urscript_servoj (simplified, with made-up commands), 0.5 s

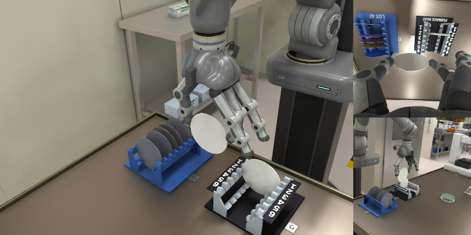R joints 13 18 12 104 -24 69 -106, 570 -19 216, 0 0 -100, 3 100 0, 92, tips 0 -61 176, 30 111 167, 0 55 178, -30 111 167. Torso joints 701. Camera 1040 309 605, -63 -56 -54, -64 77 -6
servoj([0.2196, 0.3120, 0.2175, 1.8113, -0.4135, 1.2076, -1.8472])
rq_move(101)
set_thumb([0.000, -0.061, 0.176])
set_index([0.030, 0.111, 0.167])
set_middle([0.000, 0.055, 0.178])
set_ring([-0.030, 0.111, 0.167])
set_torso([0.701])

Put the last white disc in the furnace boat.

servoj([0.0688, 0.3854, 0.2624, 1.8571, -0.4100, 1.0728, -1.5860])
rq_move(125)
set_thumb([0.000, -0.057, 0.176])
set_index([0.030, 0.111, 0.168])
set_middle([0.000, 0.050, 0.178])
set_ring([-0.030, 0.111, 0.168])
